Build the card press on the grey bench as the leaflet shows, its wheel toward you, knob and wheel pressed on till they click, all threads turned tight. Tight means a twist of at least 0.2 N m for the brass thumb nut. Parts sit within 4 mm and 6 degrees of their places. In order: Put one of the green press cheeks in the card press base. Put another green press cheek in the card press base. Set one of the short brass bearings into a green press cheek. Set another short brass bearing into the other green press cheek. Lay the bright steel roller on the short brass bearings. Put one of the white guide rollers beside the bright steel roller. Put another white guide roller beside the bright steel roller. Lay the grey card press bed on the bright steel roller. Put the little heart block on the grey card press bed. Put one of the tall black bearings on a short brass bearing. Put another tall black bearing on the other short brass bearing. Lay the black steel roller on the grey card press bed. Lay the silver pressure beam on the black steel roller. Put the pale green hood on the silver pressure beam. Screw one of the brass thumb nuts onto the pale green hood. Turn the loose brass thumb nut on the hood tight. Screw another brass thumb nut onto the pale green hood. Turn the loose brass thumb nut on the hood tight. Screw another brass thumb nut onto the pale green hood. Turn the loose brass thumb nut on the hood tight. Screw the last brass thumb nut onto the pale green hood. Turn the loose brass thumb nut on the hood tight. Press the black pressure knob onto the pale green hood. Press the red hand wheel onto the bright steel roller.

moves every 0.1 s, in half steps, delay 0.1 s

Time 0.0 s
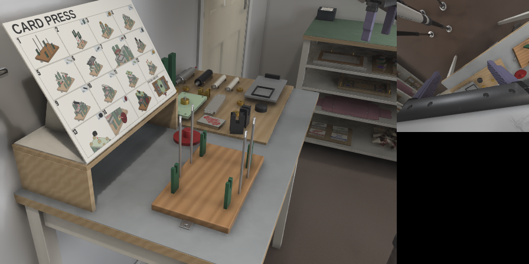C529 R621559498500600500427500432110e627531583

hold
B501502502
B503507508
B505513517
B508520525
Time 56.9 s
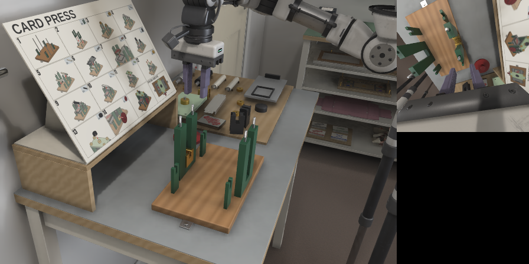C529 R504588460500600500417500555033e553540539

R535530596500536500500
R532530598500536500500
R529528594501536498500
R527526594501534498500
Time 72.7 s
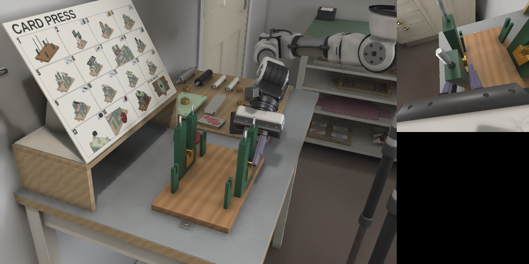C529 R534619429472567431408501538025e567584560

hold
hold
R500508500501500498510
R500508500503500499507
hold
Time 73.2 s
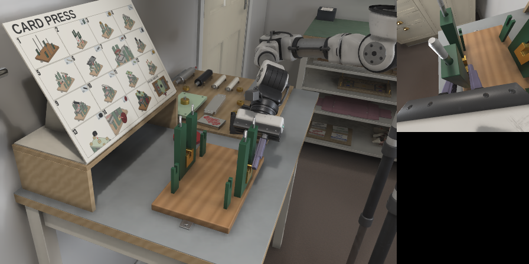C529 R534620429472566430408501538025e567585560

hold
hold
hold
R500486500
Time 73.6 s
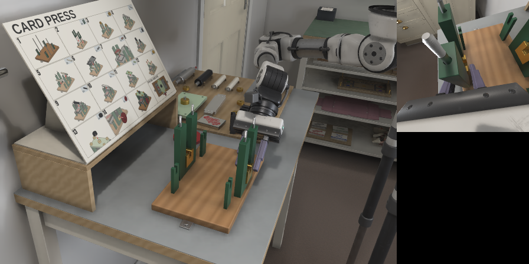C529 R534621429472567431408501538032e567585560

R500466500
R499452502505500498500
R499450502515500494500
R500458500525500489500
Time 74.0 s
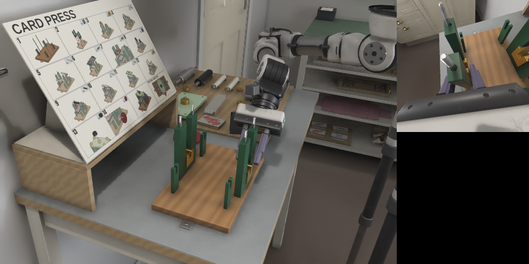C529 R534613430473569433408501538032e564577558

R501470498532500486500
R500478500535500484500
R500482500535500484500
R500482500537500485500
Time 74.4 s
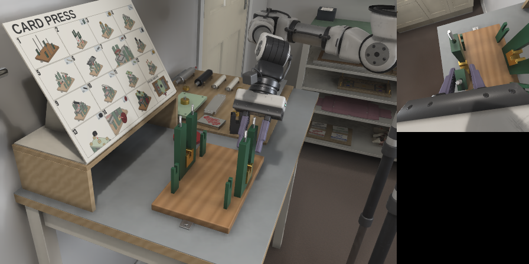C529 R533607430480585451408501538032e555560548

R502480501537500485500
R502480501537500485500
R499480502535500484500
R499480502535500484500
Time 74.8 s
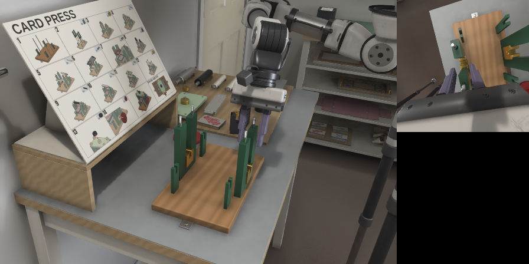C529 R534603430490596475408501538032e548547534

R500478500537500485500
R502460501530500487500
R499428502517500493500
R494418523507500498500
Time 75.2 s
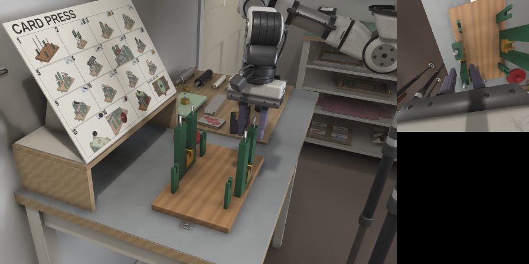C529 R534596430500600497408501539032e546538522

R489438557
R481474586500500500504
R476502602
R474518607498500499505
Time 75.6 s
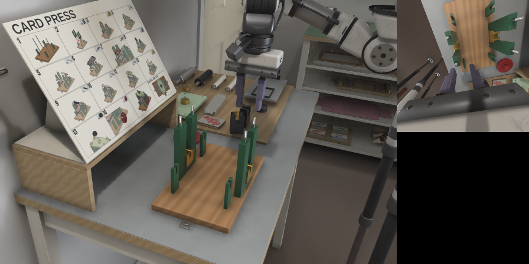C529 R531586443500600498408501538032e552536535

R476522608497500501500
R476522608
R476522608
R474520607500500500504
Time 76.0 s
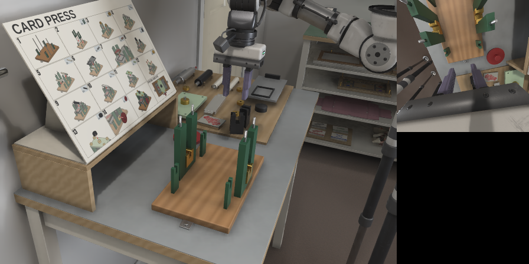C529 R525590466499600497408501538037e563542553

R476520608498500499500
R476520608497500501500
R476522608
R476522608e551534547
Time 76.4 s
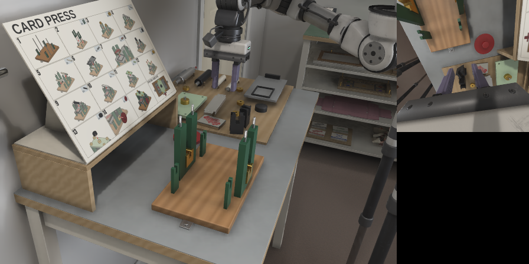C529 R520594488499600495408501538041e575548566

R474522607500498500500e551534543
R474520605497498501503
R476520608
R476520606497500501504
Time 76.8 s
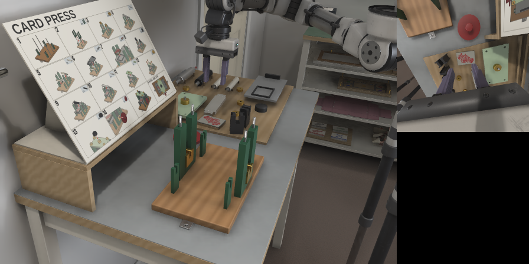C529 R514599511498600494407501537041e585554574

R474520607
R474520607
R476520608499500502500
R476520608
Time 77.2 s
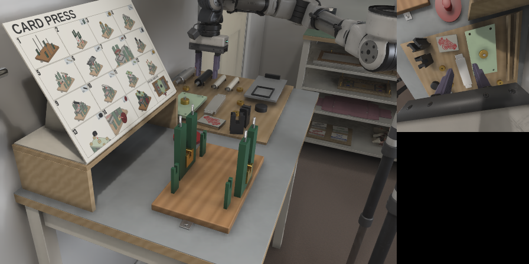C529 R509603533498600492407501537045e592558578

R476520608499500502500
R474520605497500501500
R474520607
R474520607499500502500
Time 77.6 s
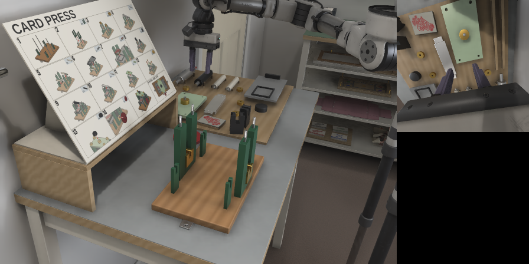C529 R504608556497599490407501537045e594561579

R474520607499500502500
R474520607
R474520607499500502500
R473518605
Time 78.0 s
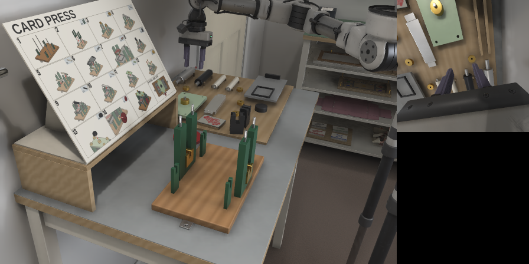C529 R498612578497599489407501537045e590563577

R472518607499500502500
R473526597499500504500
R478538581
R486534554
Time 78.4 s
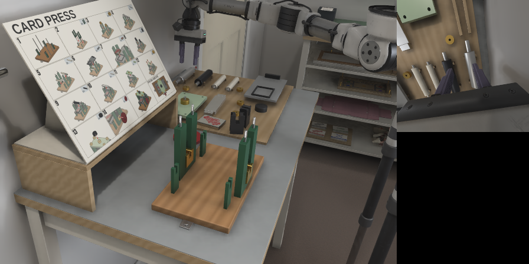C529 R493617599496599487407501537045e578564571

R492518525
hold
hold
hold
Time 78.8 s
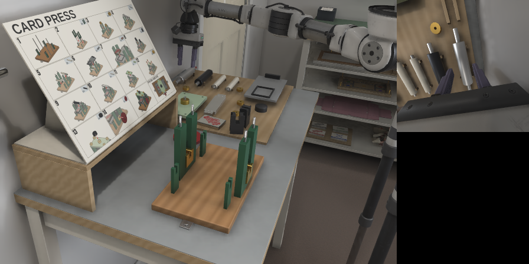C529 R492621605495599488407500537045e574565568

hold
hold
hold
R498520499
R497540501
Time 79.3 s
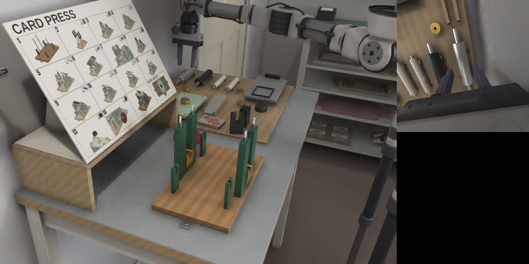C529 R492621605495599488407500537045e574566568

R498548499
R498542499
R500534500
R500528500
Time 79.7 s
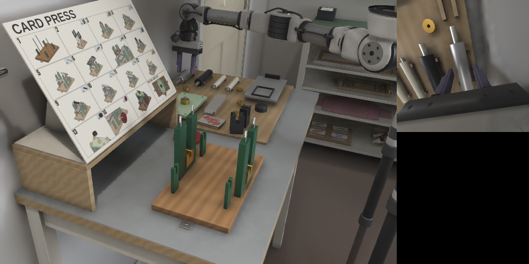C529 R491630604495599488407500537045e574570568

hold
hold
R500500500
R500500500501500498473
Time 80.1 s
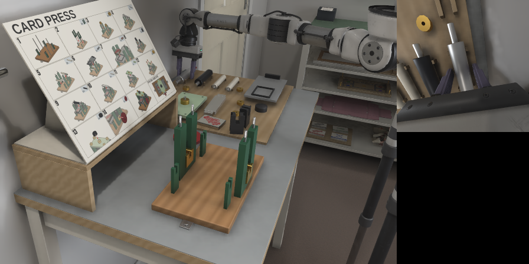C529 R491633604495599488407500537045e574571568

hold
R500500500
hold
hold
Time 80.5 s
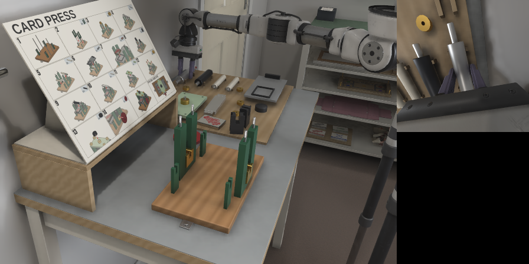C529 R491633604496599488407501537032e573571567

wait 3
R500480500
R501458496500502500500
R505430479499506502500
R513412456499512502500
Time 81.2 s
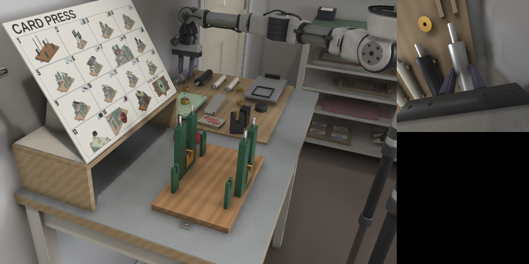C529 R491629604496599488407501538032e576568569

R521426427500520500500
R525450407498526499500
R529468396498528499500
R529466396498528499500e551498524
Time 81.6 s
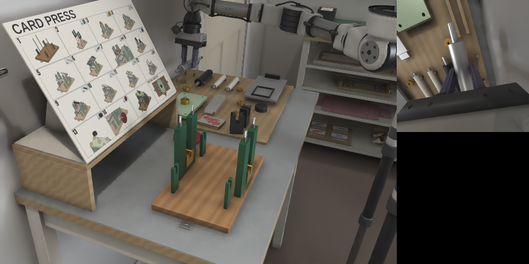C529 R496616588494599489414501552032e590564578

R529466396500526500500e543498517
R527466395500526500500e532492513
R527470395498528499500e525488508
R527464397497528501500
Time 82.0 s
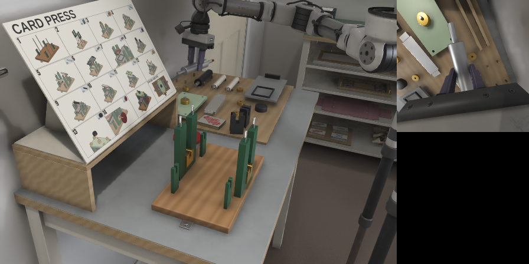C529 R502611567492599491426500567032e598563581

R527470395500528500500
R524466394500528500500
R522468393498528499500
R521466395498528499500
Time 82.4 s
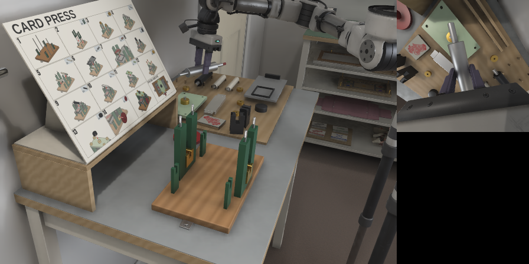C529 R507605545490599493441500581032e598559580

R519466395500528500500
R515466393499528502500
R514468393499526502500
R513468394500526500500
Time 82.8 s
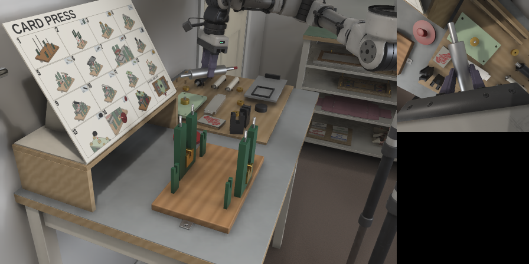C529 R511599523489599495459500591032e592552577

R511468394500528500500
R510466396500528500500
R508466395500526500500e441468457
R507468394500526500500
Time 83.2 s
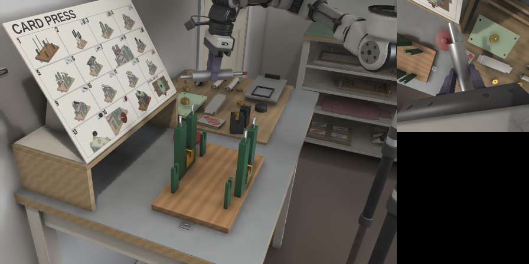C529 R514594502488599498478500598032e580545569

R503468393499528502500
R502468395499528502500
R502468395498528499500
R500468394498528499500
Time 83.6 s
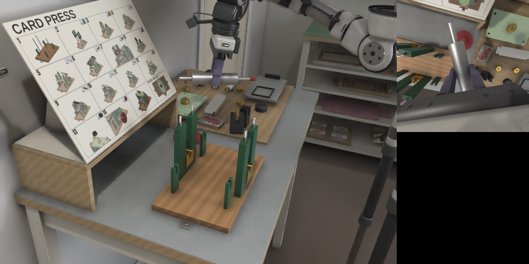C529 R515588479488599500498500600032e567537555

R500466394499526502500e444472417
R500466396499526502500e438498415
R500468396500526500500e442500410
R500472396500526500500
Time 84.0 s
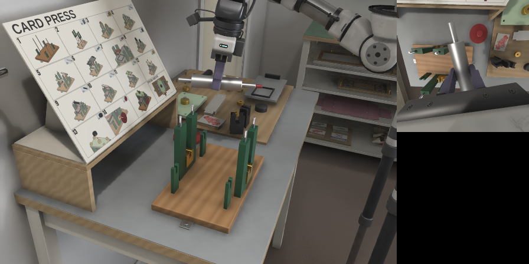C529 R515582457488599502518500598032e555534537

R500486403499524502500
R501504416499522502500
R501528441500516500500
R500544464500510500500
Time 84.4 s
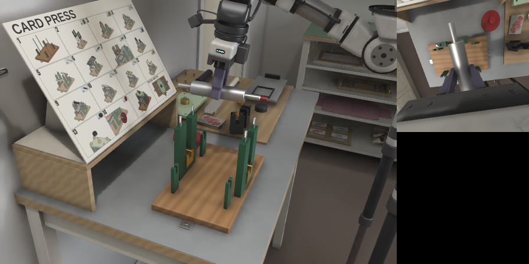C529 R515582438489599505535500594032e548532521

R500550483
R502548494
R501544498
R502544501
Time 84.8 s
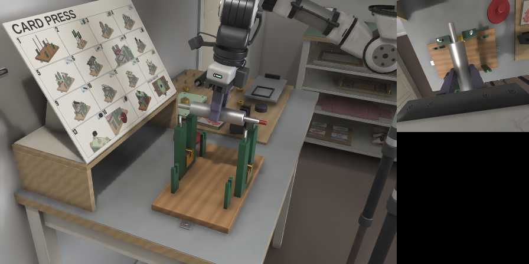C529 R515593434489599505537500593032e546536520

R502544501
R501544503
R500544500
R500544500
